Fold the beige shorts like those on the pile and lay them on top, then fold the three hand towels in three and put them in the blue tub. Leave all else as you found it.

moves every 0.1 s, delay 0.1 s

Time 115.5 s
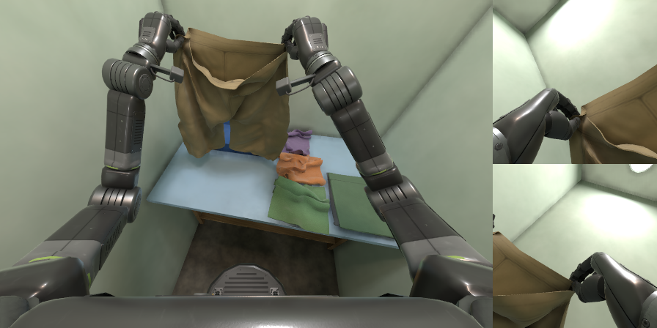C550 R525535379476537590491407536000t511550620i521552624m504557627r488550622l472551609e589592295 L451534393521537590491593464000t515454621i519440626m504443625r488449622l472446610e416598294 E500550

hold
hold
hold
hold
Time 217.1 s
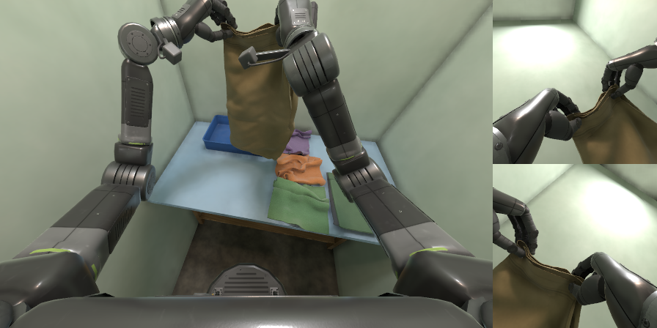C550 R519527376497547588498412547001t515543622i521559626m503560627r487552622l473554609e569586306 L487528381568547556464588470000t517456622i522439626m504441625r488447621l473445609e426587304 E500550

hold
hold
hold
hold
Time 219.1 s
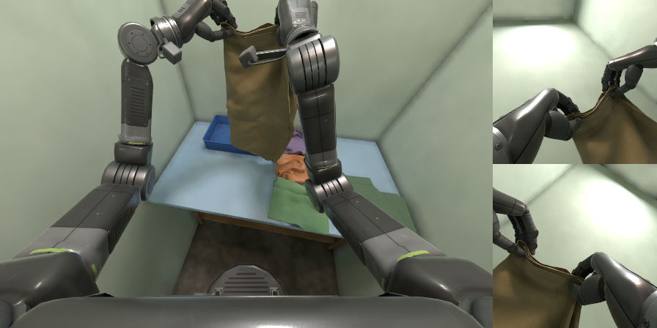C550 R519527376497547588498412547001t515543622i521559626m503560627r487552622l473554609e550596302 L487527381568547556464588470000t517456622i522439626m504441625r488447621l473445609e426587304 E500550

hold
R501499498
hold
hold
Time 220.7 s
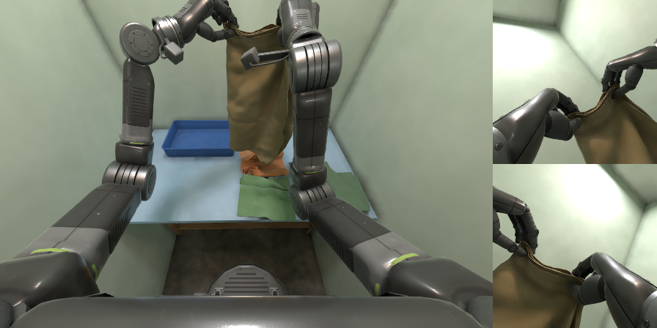C550 R520528376497547588499412547001t515543622i521559626m503560627r487552622l473554609e541598299 L488528381568548556463588470000t517456622i522439626m504442625r488447621l473445609e426587304 E500550

B497475451
B498482465
B499491482
hold
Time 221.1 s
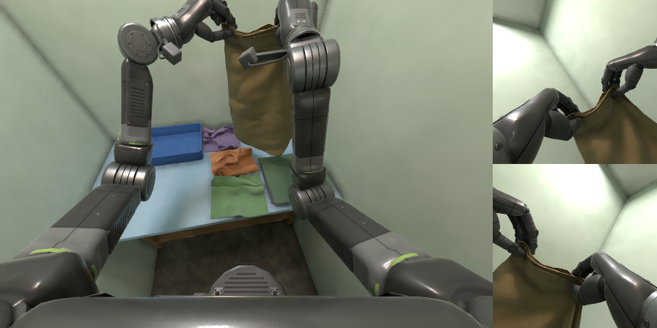C550 R519527376497547588498412547001t515543622i521559626m503560627r487552622l473554609e539598299 L487527381567548557463588470000t517456622i522439626m504442625r488447621l473445609e425587304 E500550

hold
hold
hold
hold
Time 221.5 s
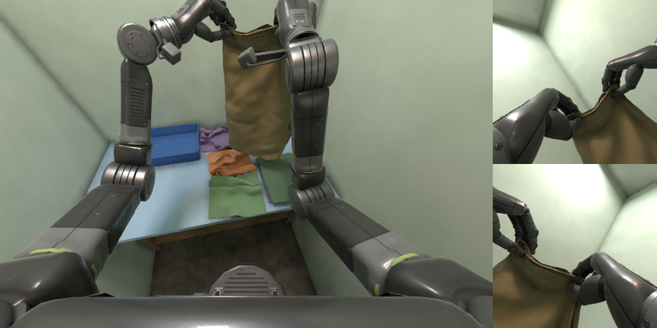C550 R519527376497547588498412547001t515543622i521559626m503560627r487552622l473554609e541598299 L487528381568547557464588470000t517456622i522439626m504442625r488447621l473445609e427587304 E500550

hold
hold
hold
hold
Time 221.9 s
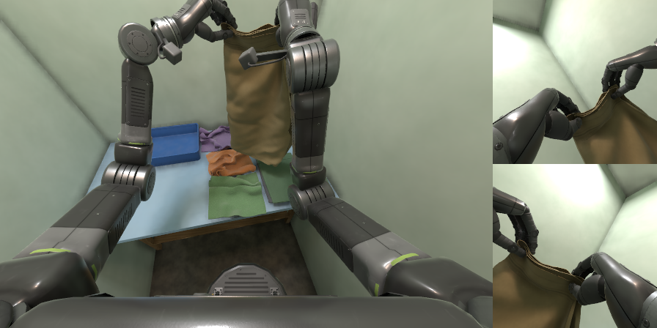C550 R519527376497547588498412547001t515543622i521559626m503560627r487552622l473554609e541598299 L487528381568547556464588470000t518456622i522439626m504442625r488447621l473445609e426587304 E500550

hold
hold
hold
hold
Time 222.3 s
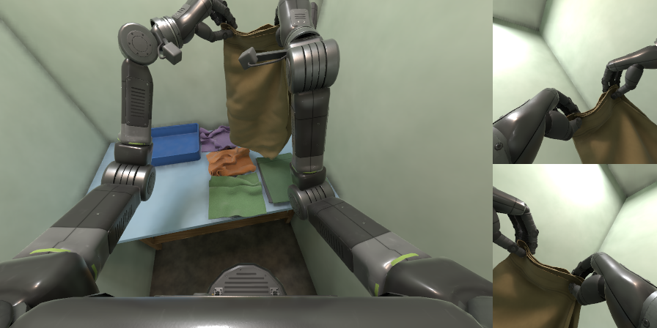C550 R519527376497547588498412547001t515543622i521559626m503560627r487552622l473554609e541598299 L487528381568547556464588470000t517456622i522439626m504442625r488447621l473445609e427587304 E500550

hold
hold
hold
hold
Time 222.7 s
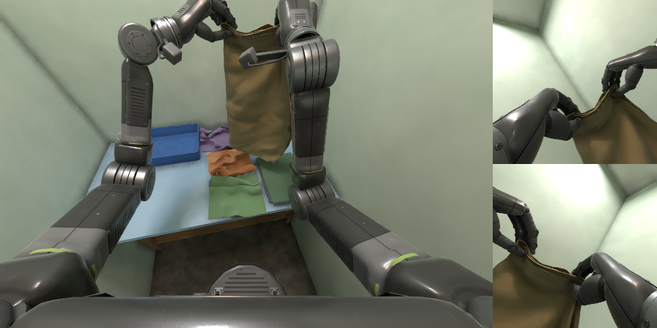C550 R519527376497547588498412547001t515543622i521559626m503560627r487552622l473554609e541598299 L487528381568547556464588470000t517456622i522439626m504442625r488447621l473445609e426587304 E500550

hold
hold
hold
hold
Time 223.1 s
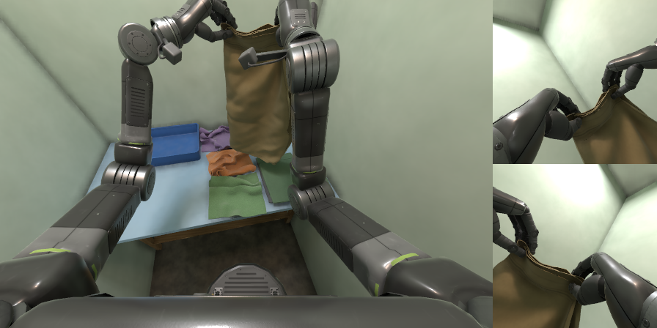C550 R519527376497547588498412547001t515543622i521559626m503560627r487552622l473554609e541598299 L487528381568547556464588470000t518456622i522439626m504442625r488447621l473445609e426587304 E500550

hold
hold
hold
hold
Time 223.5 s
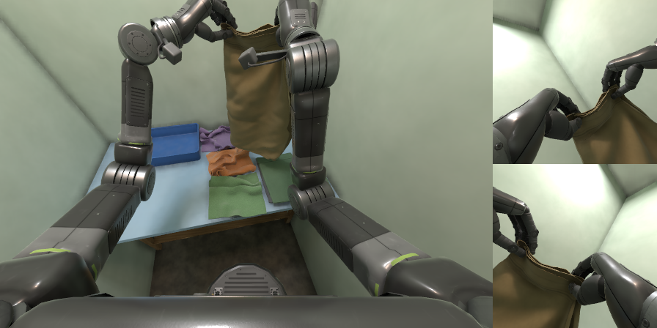C550 R519527376497547588498412547001t515543622i521559626m503560627r487552622l473554609e541598299 L487528381568547556464588470000t517456622i522439626m504442625r488447621l473445609e426587304 E500550

hold
hold
hold
hold
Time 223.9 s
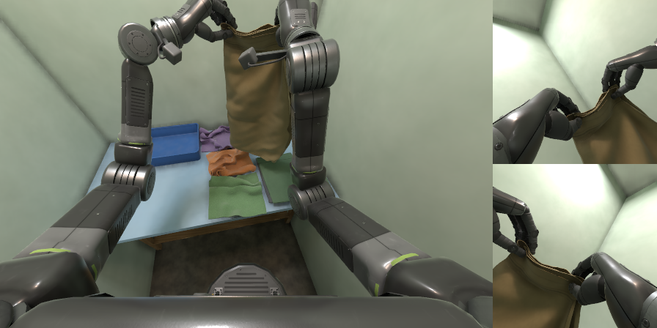C550 R519527376497547588498412547001t515543622i521559626m503560627r487552622l473554609e541598299 L487528381568547556464588470000t517456622i522439626m504442625r488447621l473445609e426587304 E500550

hold
hold
hold
hold
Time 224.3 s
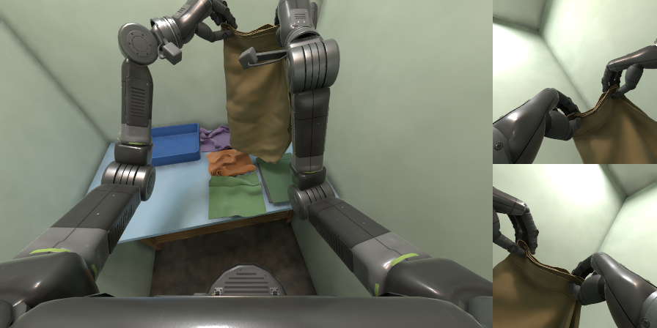C550 R519527376497547588498412547001t515543622i521559626m503560627r487552622l473554609e541598299 L487528381568547556464588470000t518456622i522439626m504442625r488447621l473445609e426587304 E500550

hold
hold
hold
hold
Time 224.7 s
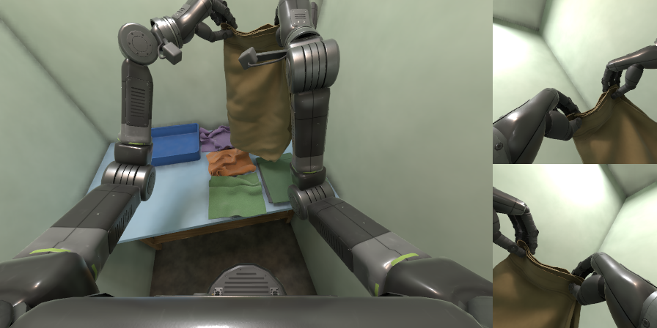C550 R519527376497547588498412547001t515543622i521559626m503560627r487552622l473554609e541598299 L487528381568547556464588470000t517456622i522439626m504442625r488447621l473445609e426587304 E500550

hold
hold
hold
hold
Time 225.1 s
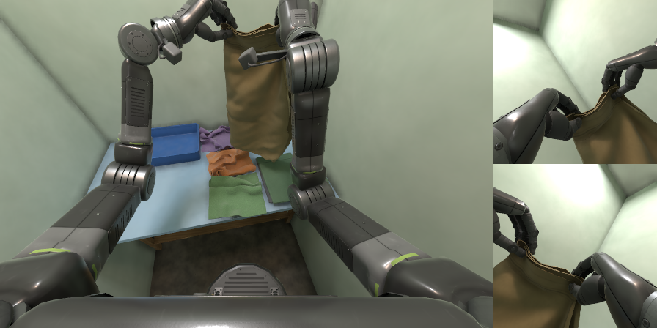C550 R519527376497547588498412547001t515543622i521559626m503560627r487552622l473554609e541598299 L487528381568547556464588470000t517456622i522439626m504442625r488447621l473445609e426587304 E500550

R505499501e508499502 L505498499500499500500
R510499504500499500500e517498504 L509498500500498500500e498497501
R516498508500497500500e529496507 L515498502500497500500e497495502
R519498510501496500500e536495507 L518499503501496500500e500495502
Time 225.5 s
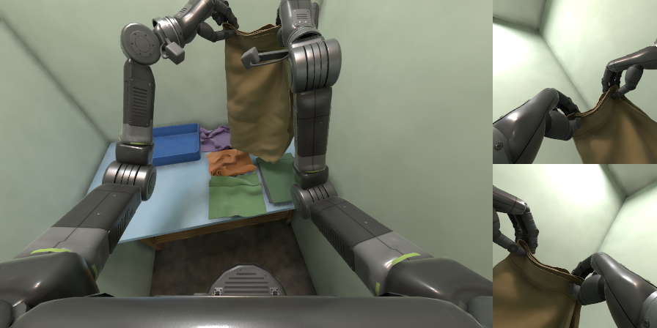C550 R521528377497547588498412547001t515543622i521559626m503560627r487552622l473554609e544598300 L489527382567547557464588469000t517456622i522439626m504442625r488447621l473445609e427587305 E500550

R522498512501497500500e541493506 L521499503501496500500e504495503
R522498512500497501500e541492504 L521498503500495500500e503493503
R521498512500497501500e540490503 L521498503500495500500e501491504
R520498511500496500500e539490501 L520498503500495500500e502491504
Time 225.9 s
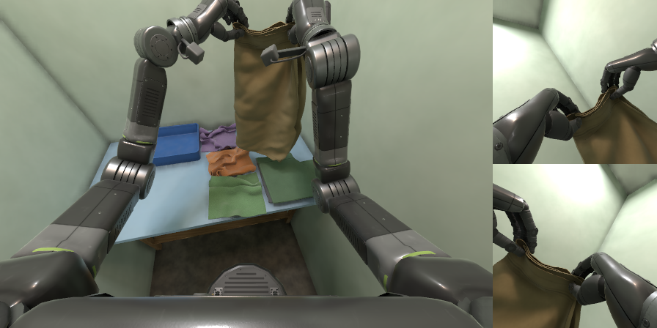C550 R528528382493547588496412547001t515543622i521559626m503560627r487552622l473554609e558595302 L495528384564547561466588467000t517456622i522439626m504442625r488447621l473445609e427585305 E500550

R520499512500496500500e531492500 L519499503500495500500e503492504
R521498512501496500500 L519498503501495500500e506492505
R521498512501497500500 L519499504501495500500e507492505
R521498512501497500500 L519498504500496499500e509491505
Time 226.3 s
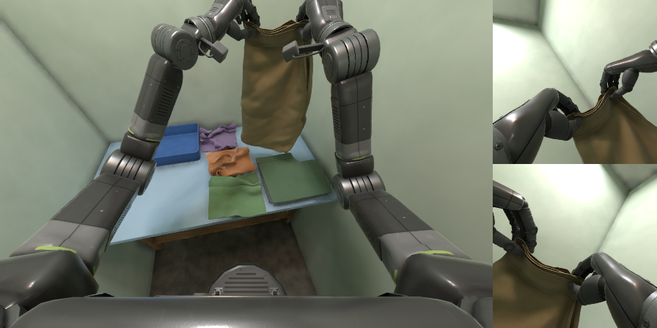C550 R536527387488547587494412547001t515543622i521559626m503560627r487552622l473554609e571592302 L503527386559547565468588465000t517456622i522439626m504442625r488447621l473445609e428581307 E500550

R520498512500497500500 L519498503500495500500e510492504
R520498512500496500500 L518499503500495500500e511493504
R518498510500497500500 L517498502501496500500e513496503
R516499509500497500500 L514498502501496500500
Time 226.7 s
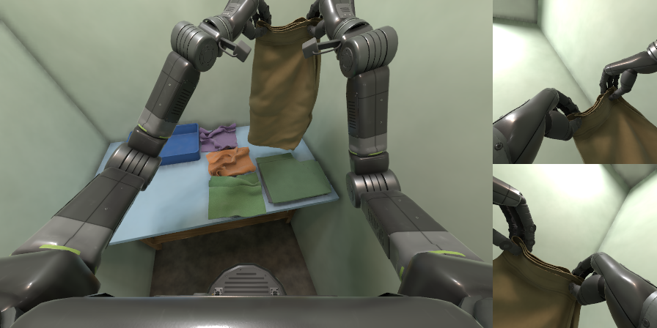C550 R543527393484547587492412546001t515543622i521559626m503560627r487552622l473554609e578590301 L511527388555547569471588463000t517456622i522439626m504442625r488447621l473445609e431578309 E500550

R511498507 L511498501
R508498504501499500500 L506499501500498500500
R504498501 L502499500
Ri498480492
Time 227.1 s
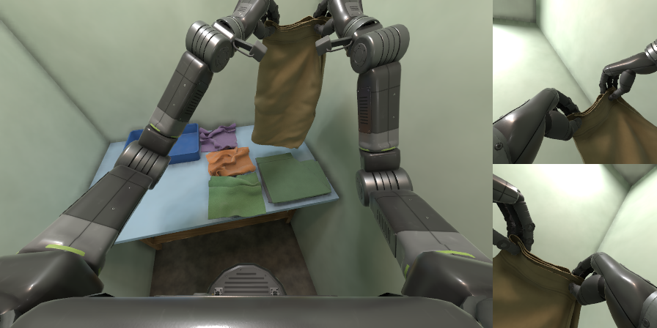C550 R548527396482547586491412546001t515543622i521559626m503560627r487552622l473554609e582588301 L515527389552547571472588462000t517456622i522439626m504442625r488447621l473445609e436578309 E500550

L498498498
hold
R499498499500500500500l500499500
Rm502487494
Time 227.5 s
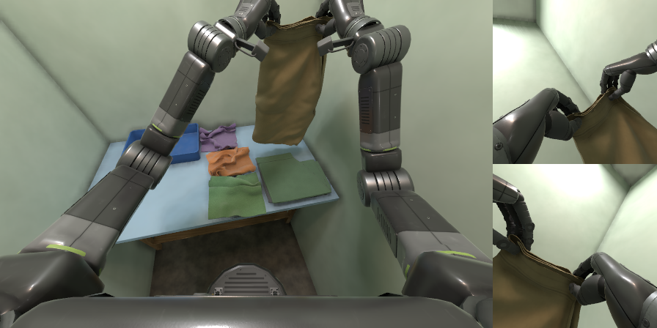C550 R549527396482547587490412546001t514543622i518559626m503560627r487552622l473554609e582588301 L516527390552547571472588462000t517456622i522439626m504442625r488447621l473445609e437578310 E500550

hold
hold
hold
E489497
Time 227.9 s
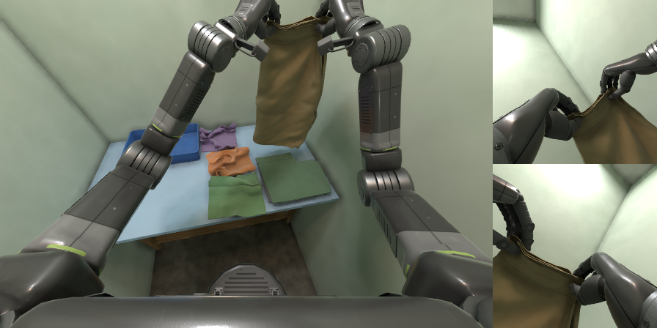C550 R549527397481547586490412546001t514543622i518559626m503560627r487552622l473553609e582588301 L516527390552547571472588462000t517456622i522439626m504442625r488447621l473445609e437578310 E500550

E473493
E464491
E471493
hold
